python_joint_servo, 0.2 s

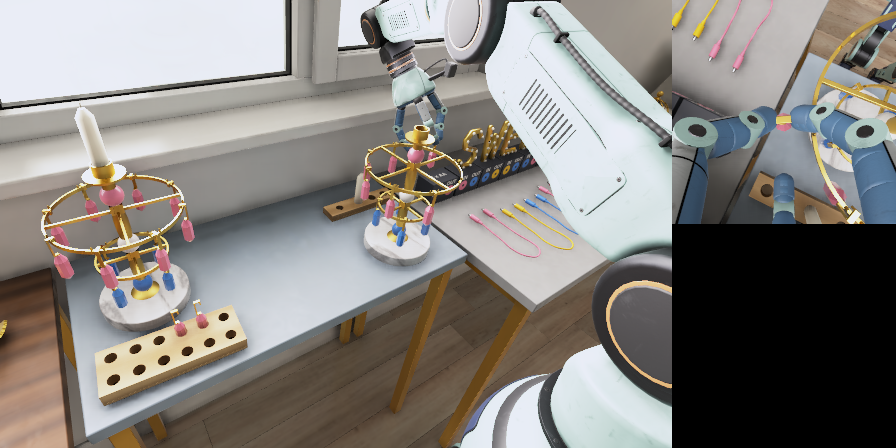R joints 16 54 47 -22 100 -100, 499 -253 222, -54 -26 -80, -1 95 -31, 42, tips 0 -14 146, 12 6 147, -51 30 147. Torso joints 270. Base. Camera -15 363 574, 63 -46 -62, -54 -84 7
arm.servo_j([0.282, 0.944, 0.815, -0.384, 1.737, -1.745])
arm.gripper.move(0.042)
arm.move_thumb(0.000, -0.014, 0.146)
arm.move_index(0.012, 0.006, 0.147)
arm.move_middle(-0.051, 0.030, 0.147)
torso.move(0.270)
base.move(0.000, 0.000, 0.000)

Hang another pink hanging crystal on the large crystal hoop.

arm.servo_j([0.281, 0.942, 0.818, -0.384, 1.734, -1.746])
arm.gripper.move(0.039)
arm.move_thumb(0.000, -0.012, 0.145)
arm.move_index(0.011, 0.004, 0.146)
